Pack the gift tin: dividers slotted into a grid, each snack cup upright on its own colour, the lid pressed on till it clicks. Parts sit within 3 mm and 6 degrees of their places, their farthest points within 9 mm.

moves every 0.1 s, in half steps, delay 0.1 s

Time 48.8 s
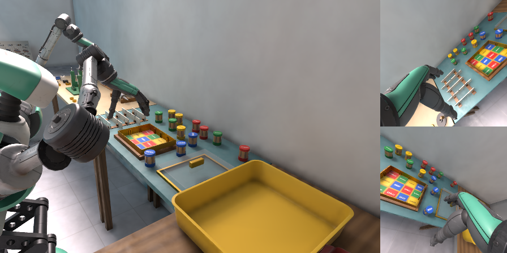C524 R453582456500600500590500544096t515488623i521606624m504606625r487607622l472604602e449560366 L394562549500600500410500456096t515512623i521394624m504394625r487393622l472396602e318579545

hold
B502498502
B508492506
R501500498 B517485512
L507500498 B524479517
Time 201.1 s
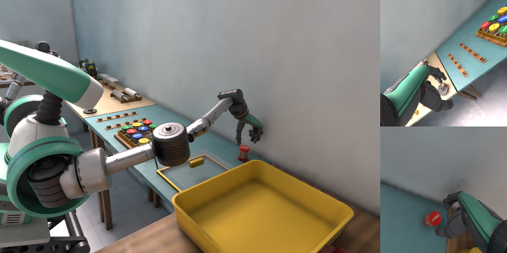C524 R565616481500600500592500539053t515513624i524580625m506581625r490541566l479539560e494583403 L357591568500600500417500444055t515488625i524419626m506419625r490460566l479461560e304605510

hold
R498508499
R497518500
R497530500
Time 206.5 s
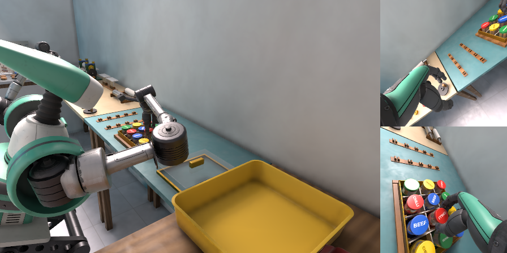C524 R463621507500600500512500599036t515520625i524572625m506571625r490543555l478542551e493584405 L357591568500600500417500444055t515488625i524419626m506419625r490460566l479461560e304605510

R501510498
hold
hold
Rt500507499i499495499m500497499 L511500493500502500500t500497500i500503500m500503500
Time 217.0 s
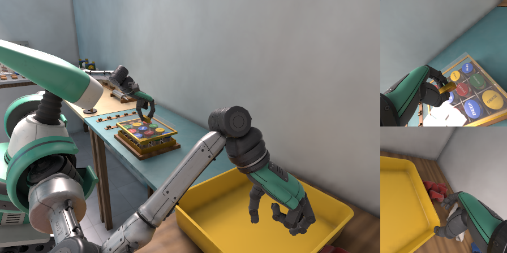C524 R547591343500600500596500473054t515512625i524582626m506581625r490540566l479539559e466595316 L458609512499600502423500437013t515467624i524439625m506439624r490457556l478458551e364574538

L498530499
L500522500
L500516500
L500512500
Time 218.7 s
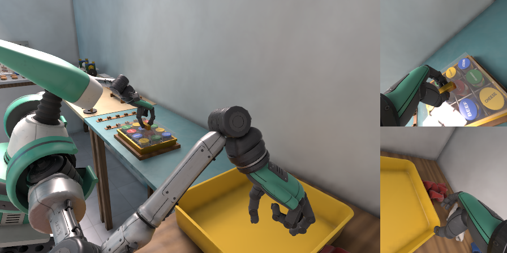C524 R547591343500600500596500473054t515512625i524582626m506581625r490540566l479539559e466595316 L458617512500600502423501437013t515467624i523440625m506439624r490457556l478458551e364577539

L500534500
L500536500t503480493m499508498
L499536502t503478492i499510496m499508497
Lt503477491i499511496m500509497
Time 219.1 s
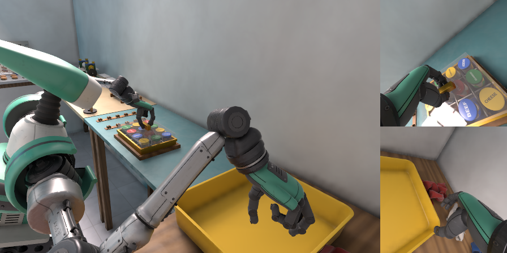C524 R546591343500600500596500473054t515512625i524582626m506581625r490540566l479539559e466595315 L458618512501600502423502436012t514467623i523440625m506439624r490457556l478458551e364576539

Lt504476491
Lt504474490i498513496m500511496
Lt504473489i498513495m499512496
L500526500
L500516500m499511496
L499506502
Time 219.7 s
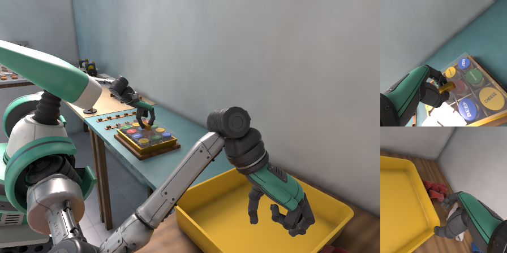C524 R547591343500600500596500472054t515512625i524582626m506581625r490540566l479539559e466595316 L458618512500600502423502436012t514466623i523440625m506439623r490457556l478458551e364576539

L499498502t504475490i498512496
L500498500
Lt503476491i498511496m500510496
Lt503477491m500509496
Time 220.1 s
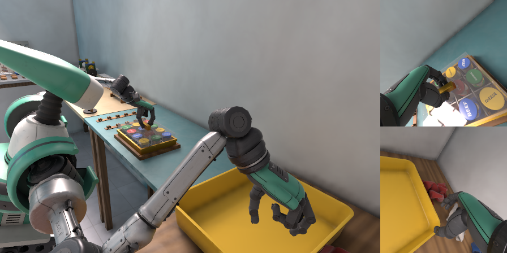C524 R547591343500600500596500472054t515512625i524582626m506581625r490540566l479539559e466595316 L458617512499600502423500437012t514467623i523440625m506439624r490457556l478458551e364576539

Lt503479492i499510496
Lt502484495i499508498m500507498
Lt501495498i500503499m500502499
Lt500501500i499500500m500499500
Lt500501500i500499500
Lt500501500i500498500m500498500
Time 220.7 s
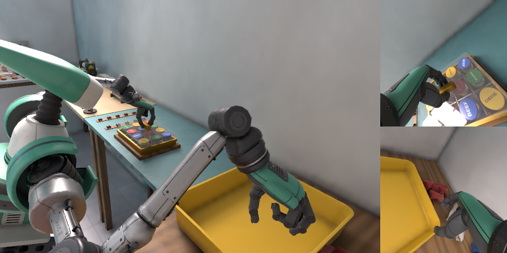C524 R547591343500600500596500473054t515512625i524582626m506581625r490540566l479539559e466595316 L458617512499600502423500437016t515469624i523438625m506438624r490457556l478458551e364576539

Lt500502500i500497500m500498500
Lm500497500
Lm500499500
Lt500503500i500497500m500497500r500502504l500501504
L500490500t500509501i500491500m500492501r500501503l500501503
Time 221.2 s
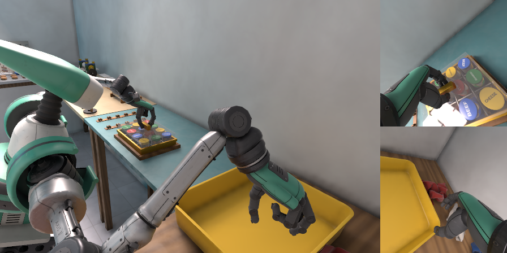C524 R547591343500600500596500473054t515512625i524582626m506581625r490540566l479539559e466595316 L458617512499600502423500437021t514471624i523435625m506435624r490457557l478459551e364576539

L497474500t501514501i500486500m500486501r500502507l501502506
L496450502r500500504l500500503
L492432506r500500504l500500503
L476422519t500503500r500500502l500500502e475480492
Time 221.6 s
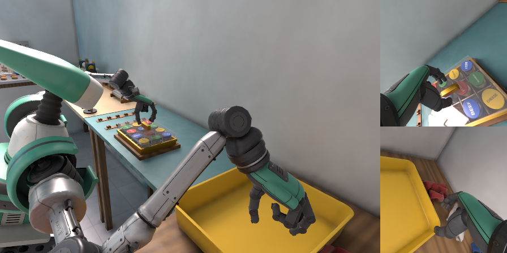C524 R547591343500600500596500473054t515512625i524582626m506581625r490540566l479539559e466595316 L457607512499600502423500437048t515484625i523421625m506421625r490459563l478460557e364574538

L457426537r500500502
L438440553
L429458561499500502500r500501501l501500501
L432470558r500501501
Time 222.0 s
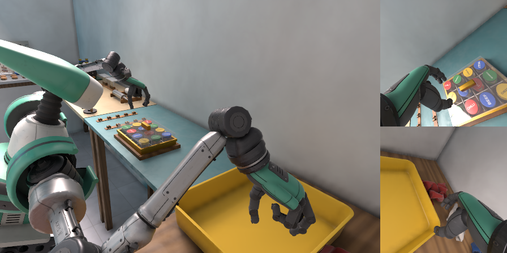C524 R547591343500600500596500473054t515512625i524582626m506581625r490540566l479539559e466595316 L445594523499600501423500437050t515485625i523421625m506421625r490459565l478460558e351575537

L442476548
L459482534r500500501l500501501
L475488521
L488494511
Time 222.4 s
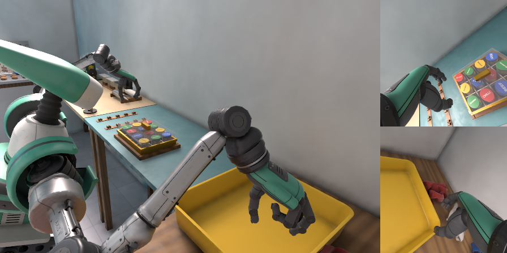C524 R547591343500600500596500473054t515512625i524582626m506581625r490540566l479539559e466595316 L436590531499600501423500437050t515486625i523421625m506421625r490460566l479461559e343580537

hold
hold
hold
hold
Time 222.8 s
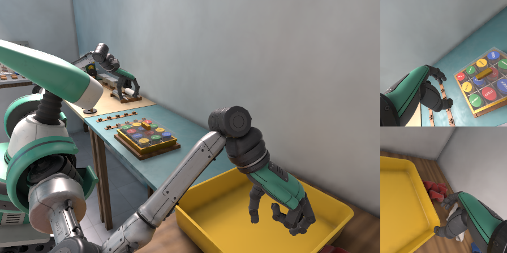C524 R547591343500600500596500473054t515512625i524582626m506581625r490540566l479539559e466595316 L435590532499600501423500437050t515486625i523421625m506421625r490460566l479461560e343580537

hold
hold
hold
hold
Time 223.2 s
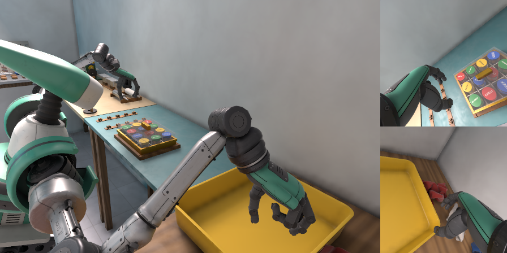C524 R547591343500600500596500473054t515512625i524582626m506581625r490540566l479539559e466595316 L435590532499600502423500437050t515486625i523421625m506421625r490460566l479461560e343580537

hold
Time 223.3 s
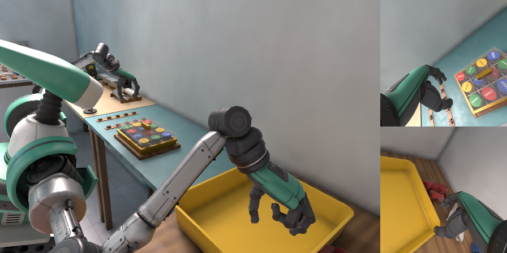C524 R547591343500600500596500473054t515512625i524582626m506581625r490540566l479539559e466595316 L435590532499600502423500437050t515486625i523421625m506421625r490460566l479461560e343580537

hold
hold
hold
hold
hold
hold
L500500500
done
